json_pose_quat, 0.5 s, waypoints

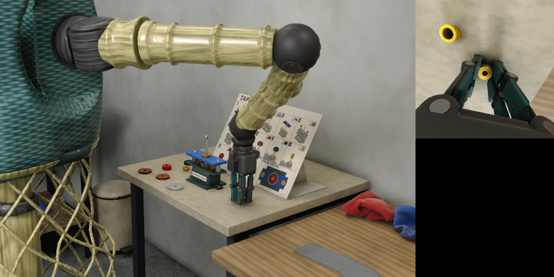R 495 -368 21, 0 0 -100, -21 -98 0, 23. Base. Camera -811 -1478 708, 69 67 -28, 70 -72 1
{"arm": {"position": [0.495, -0.368, 0.021], "rotation": [0.001, -0.995, 0.103, 0.001], "gripper": 0.023}, "base": [0.000, 0.000, 0.000]}

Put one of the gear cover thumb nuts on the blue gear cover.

{"arm": {"position": [0.497, -0.367, 0.029], "rotation": [0.001, -0.997, 0.073, 0.001], "gripper": 0.000}}
